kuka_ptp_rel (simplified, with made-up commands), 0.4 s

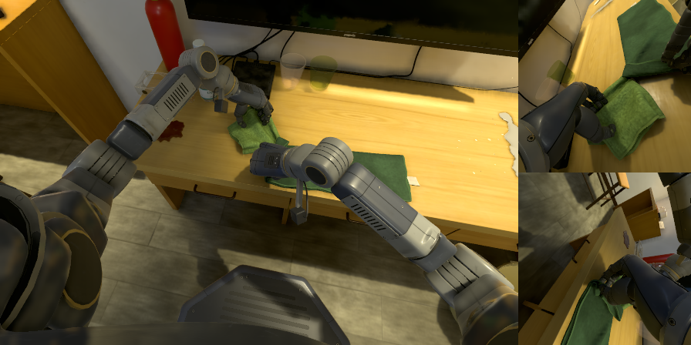R joints 28 37 -81 101 36 -61 -35, 431 55 528, 41 -2 -91, 4 100 -1, 0, tips 15 47 121, 20 60 126, 4 57 125, -12 52 122, -28 55 109. L joints 30 54 -58 60 72 -69 -52, 591 130 520, 0 -1 -100, -42 91 -1, 44, tips 16 -19 124, 21 -79 126, 4 -77 125, -12 -72 122, -28 -74 109. Torso joints 259. Camera 98 13 1103, 49 10 -87, 20 -98 0

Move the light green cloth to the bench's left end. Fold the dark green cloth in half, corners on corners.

R: PTP_REL {A1 -1.98, A2 -0.78, A3 0.01, A4 -1.13, A5 -2.31, A6 1.47, A7 1.28}
L: PTP_REL {A1 1.21, A2 -0.25, A3 0.25, A4 0.25, A5 0.12, A6 -0.73, A7 -1.03}
L: GRIP(44.6)
L: SET_middle({middle_x 0.1, middle_y 2.0, middle_z 0.0})
